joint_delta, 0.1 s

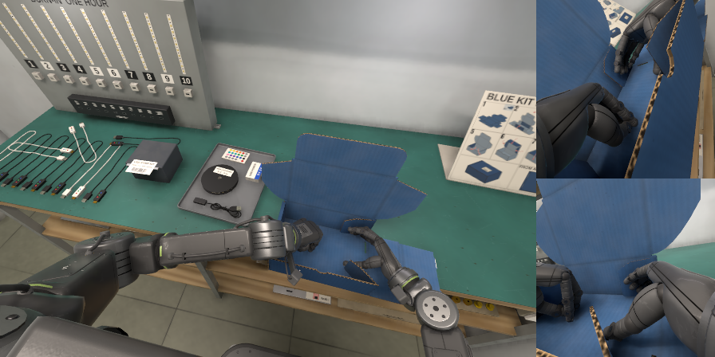R joints -20 14 2 112 77 -39 -9, 417 -131 831, 22 83 -51, 96 -10 26, 71, tips 13 -2 104, 18 81 106, 3 80 106, -11 82 102, -23 82 89. L joints 33 30 -72 115 15 -58 36, 405 -33 813, 11 -10 -99, -71 69 -15, 0, tips 11 -39 99, 20 -37 104, 3 -39 103, -10 -42 103, -23 -44 92. Torso joints 733. Base. Head 12 50. Camera 124 15 1400, 63 13 -77, 21 -98 0

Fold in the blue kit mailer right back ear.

R502503500498501497501503t500500500i500500500m500505500r500500500l499500500 L495499496489498506499500t496504501i504493503m498496504l500500500 B500500500
